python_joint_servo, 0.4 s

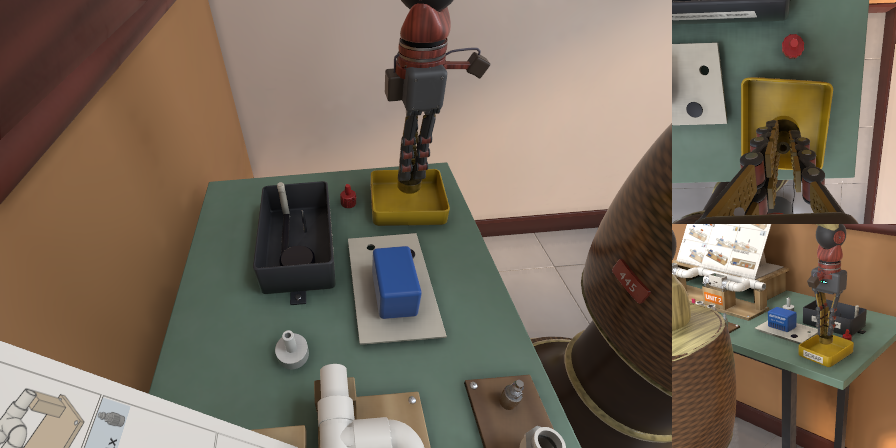R joints 29 20 29 106 0 25 -27, 458 -237 88, 0 0 -100, -4 -100 0, 11. Torso joints 268. Camera 623 277 474, -4 -71 -70, -99 11 -5
arm.servo_j([0.506, 0.347, 0.514, 1.843, -0.003, 0.435, -0.463])
arm.gripper.move(0.011)
torso.move(0.268)

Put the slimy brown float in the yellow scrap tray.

arm.servo_j([0.507, 0.401, 0.545, 1.818, -0.003, 0.374, -0.463])
arm.gripper.move(0.000)
